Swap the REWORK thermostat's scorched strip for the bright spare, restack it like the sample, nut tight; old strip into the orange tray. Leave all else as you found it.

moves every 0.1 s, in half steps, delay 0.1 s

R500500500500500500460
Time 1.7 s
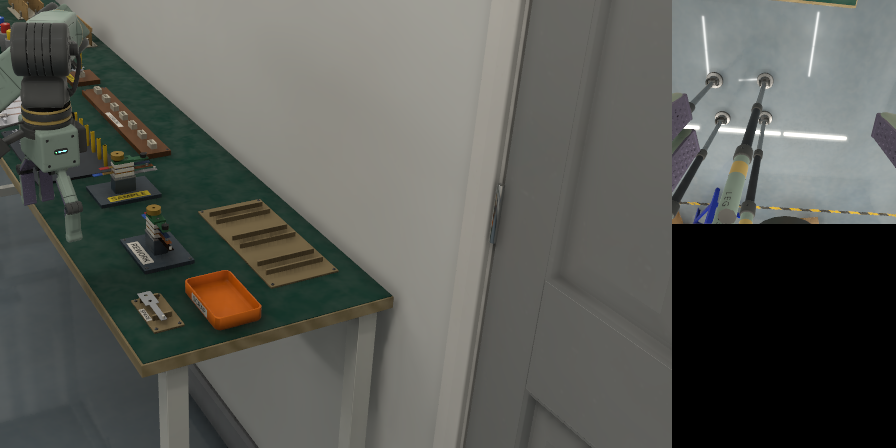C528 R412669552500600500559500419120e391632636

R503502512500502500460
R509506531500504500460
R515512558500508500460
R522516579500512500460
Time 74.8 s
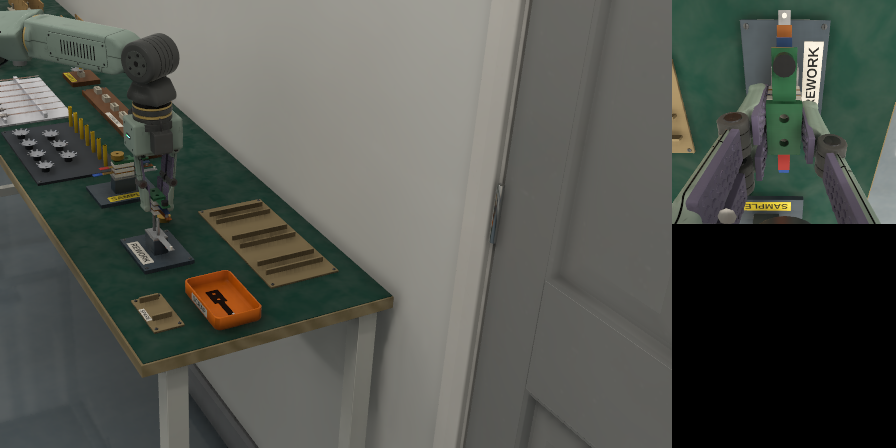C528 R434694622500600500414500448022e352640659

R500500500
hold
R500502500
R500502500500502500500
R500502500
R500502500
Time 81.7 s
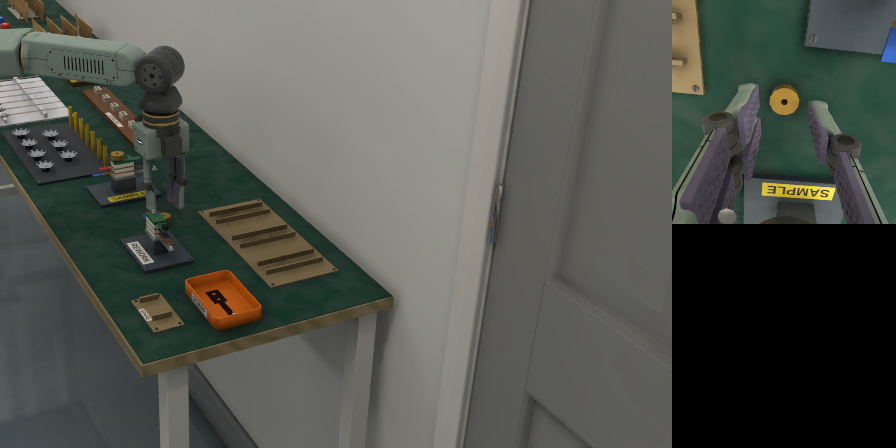C528 R432709652500600500420500440036e343650664

hold
R500512500500500500497
R500524498
R500528498
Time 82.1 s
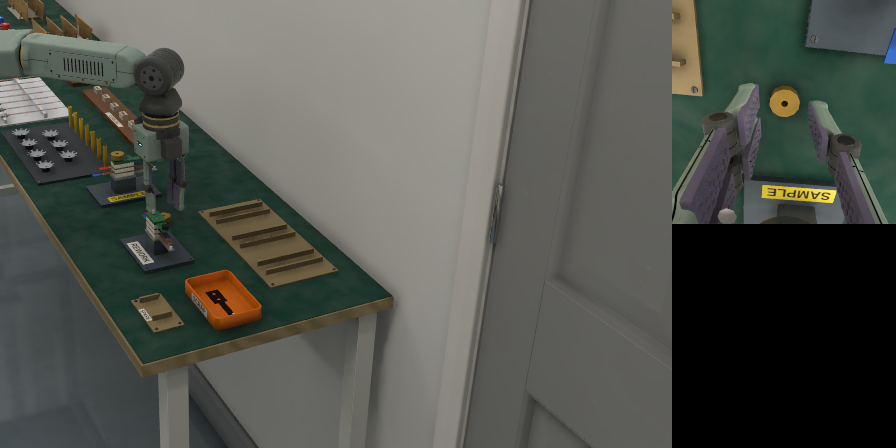C528 R432711652500600500420500440034e343651664

R500522500
R500512500
hold
hold
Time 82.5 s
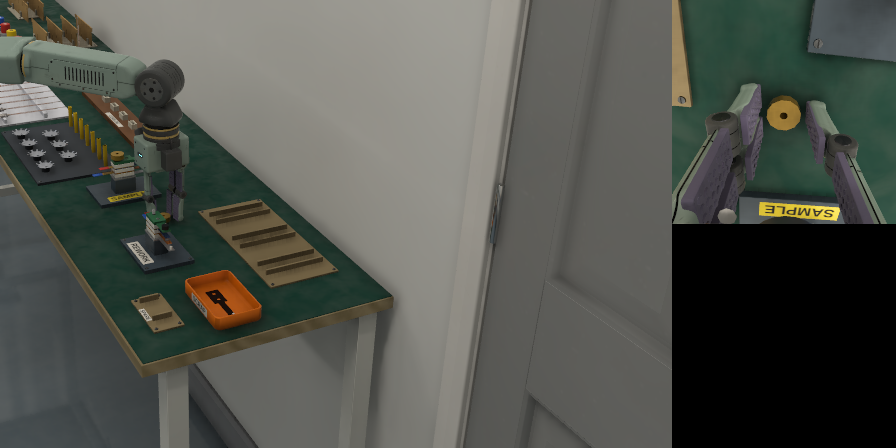C528 R432715652500600500420500440033e343653665

hold
R500500500500500500486
hold
hold
hold
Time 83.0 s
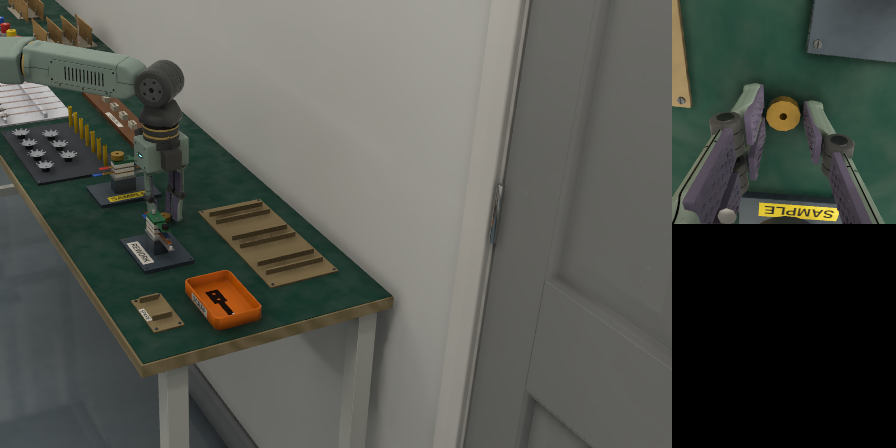C528 R432715652500600500420500440023e343653665

hold
hold
R500488500500500500494
R500470500
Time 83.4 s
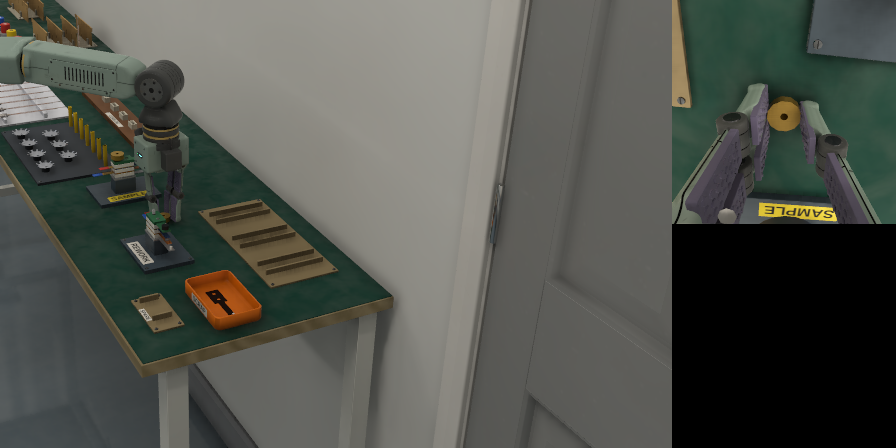C528 R432715652500600500420500440023e343652664

R501450494
R500436484500498500500
R501428469
R501426451498496500500
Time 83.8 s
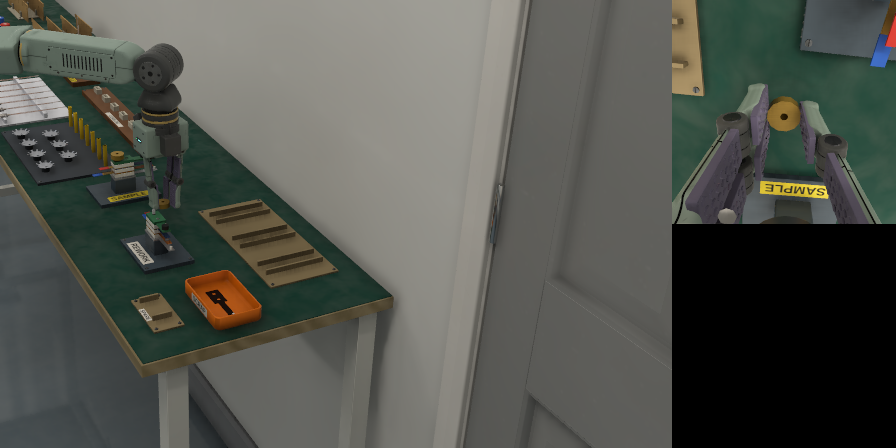C528 R432704649500600500420501439023e343646662

R501434432498494502500e517466486
R502452418500492502500
R501472414500492500500
R503490421500494500500
